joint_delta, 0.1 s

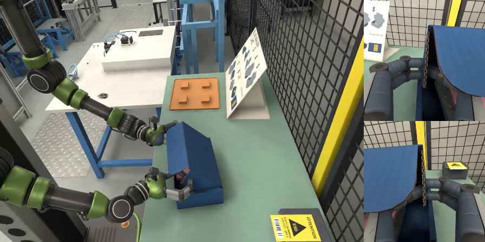R joints -1 -6 64 117 -50 -40, 567 -131 126, 100 7 -5, 7 -100 3, 0, tips 0 -7 128, 12 8 130, -12 8 129. L joints -14 -7 66 135 -37 -52, 557 87 127, 100 1 -6, 1 -100 -3, 0, tips 0 8 127, 12 -7 129, -12 -7 129. Torso joints 808. Base. Camera 581 -629 788, -4 77 -64, 99 -3 -10

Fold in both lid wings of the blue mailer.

R497501501493502501500t500513489i500481487m500493497 L499505493497499498500t500501500i500499500m500499500 B500500500
